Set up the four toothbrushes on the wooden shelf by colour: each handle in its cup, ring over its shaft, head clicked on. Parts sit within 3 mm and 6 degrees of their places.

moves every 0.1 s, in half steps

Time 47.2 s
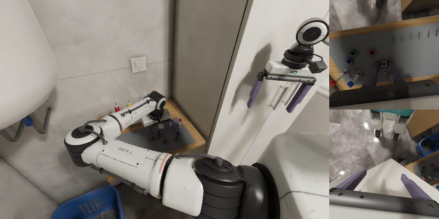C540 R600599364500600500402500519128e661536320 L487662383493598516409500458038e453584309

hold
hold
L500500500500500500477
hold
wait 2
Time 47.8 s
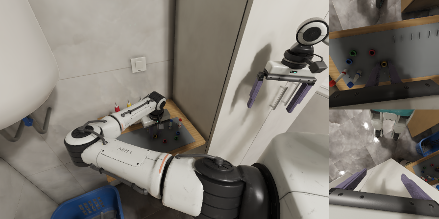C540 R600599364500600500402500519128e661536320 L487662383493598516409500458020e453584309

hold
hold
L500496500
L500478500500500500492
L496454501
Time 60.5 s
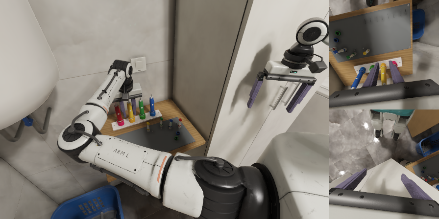C540 R600599364500600500402500519128e661536320 L459634392493598516407499464037e452580308

L602536476499510498500
L603536478499510498500
L601536479499510498500
L601538479499512498500
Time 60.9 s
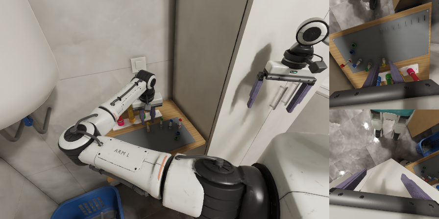C540 R600599364500600500402500519128e661536320 L482642387494598517404499471037e452582309

L601538479499510498500e512514525
L601538479499510498500e516516532
L597538480499510498500
L591540480500510500500
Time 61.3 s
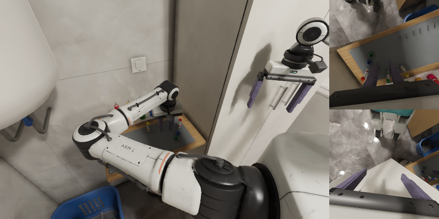C540 R600599364500600500402500519128e661536320 L504651382496598517402500478037e456586316

L572536486500508500500
L548528490499506498500
L522514496
L506504500
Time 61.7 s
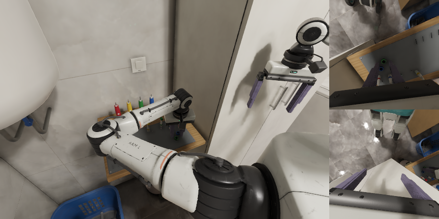C540 R600599364500600500402500519128e661536320 L516657380497599517401500483037e460591321

hold
hold
L498510501
L500522500
L500526500
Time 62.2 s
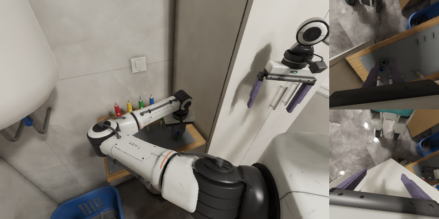C540 R600599364500600500402500519128e661536320 L516659380497599517401500483037e460591321

L500522500
L500512500
L500504500
hold
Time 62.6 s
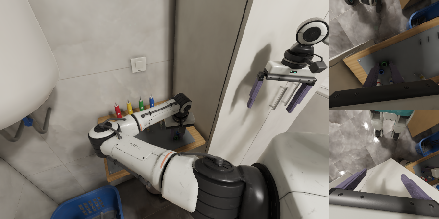C540 R600599364500600500402500519128e661536320 L516662380497599517401500483037e460592321

hold
L500500500500500500478
hold
hold
hold
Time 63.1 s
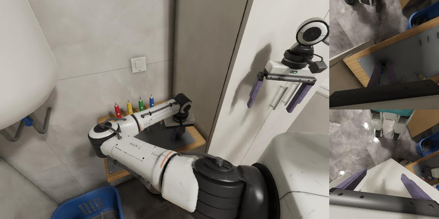C540 R600599364500600500402500519128e661536320 L516662380497599517401500483020e460592321

hold
hold
L498490501500500500492
L496472501500498500500
L484452508500496500500
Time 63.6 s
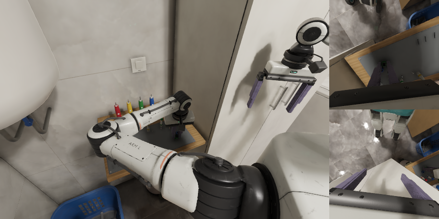C540 R600599364500600500402500519128e661536320 L515658381497599517402500482020e460592321

L462438523500494500500
L444432534500490500500
L436432539500490500500
L432434545500490500500
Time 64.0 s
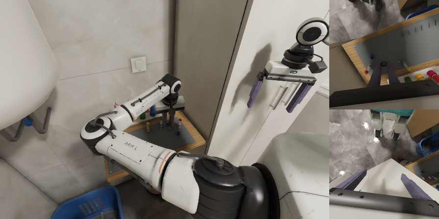C540 R600599364500600500402500519128e661536320 L502643388496599517403500475020e458587319

L429436548501490502500
L427440551501490502500
L427444551501490502500
L427448555501488502500e517484528
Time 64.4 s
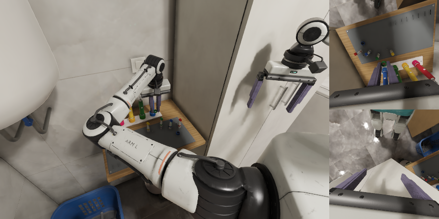C540 R600599364500600500402500519128e661536320 L486630400495599516405500468020e459584322

L426450560501488502500e522478535
L428456564501490502500e531484542
L432464569501490502500e540482549
L442478562501490504500e543478550
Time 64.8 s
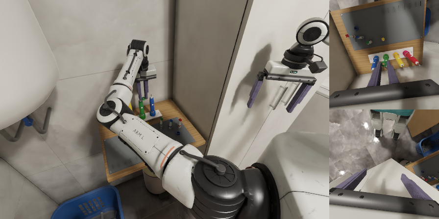C540 R600599364500600500402500519128e661536320 L471621414494599514408501460020e467580332

L460488552503492503500
L477498536
hold
hold
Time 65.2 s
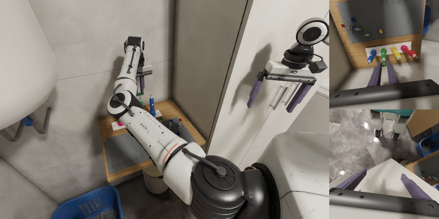C540 R600599364500600500402500519128e661536320 L466620420493599515409500458020e473577338

L500500500501500502500
hold
L500508500
L500524500
